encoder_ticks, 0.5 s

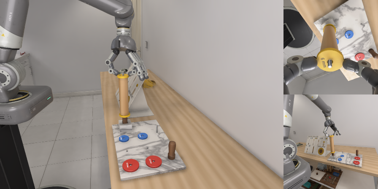R joints -17 13 -4 100 -31 83 10, 544 85 299, -2 -14 -99, 95 -31 3, 46, tips 0 -37 159, 30 100 174, 0 32 161, -30 101 173. Torso joints 795. Camera 649 -740 516, -2 93 -35, 100 2 0
1851,2198,2006,3182,1695,2996,2166,46,0,-37,159,30,100,174,0,32,161,-30,101,173,795

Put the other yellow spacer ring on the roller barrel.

1851,2198,2006,3183,1695,2994,2167,51,0,-39,164,30,100,174,0,36,161,-30,101,173,795
